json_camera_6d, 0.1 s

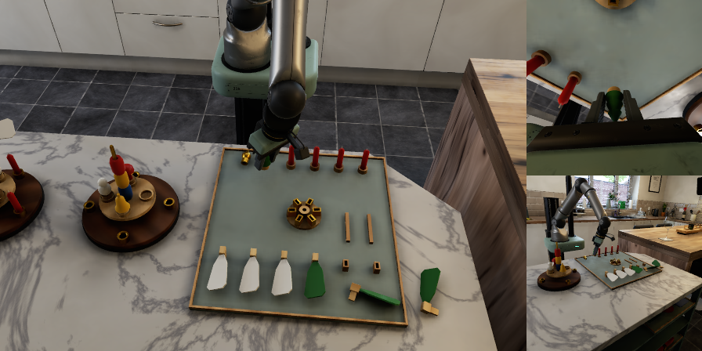R 5 -35 1110, -19 52 83, -75 47 -47, 30. Base. Camera 1699, 0 -70 -72
{"arm": {"position": [0.005, -0.035, 1.110], "rotation": [0.638, 0.709, -0.301, -0.747, 0.474, -0.466], "gripper": 0.030}, "base": [0.000, 0.000, 0.000]}

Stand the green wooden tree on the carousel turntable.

{"arm": {"position": [-0.031, -0.038, 1.085], "rotation": [0.680, 0.680, -0.273, -0.705, 0.506, -0.496], "gripper": 0.000}, "base": [0.000, 0.000, 0.000]}
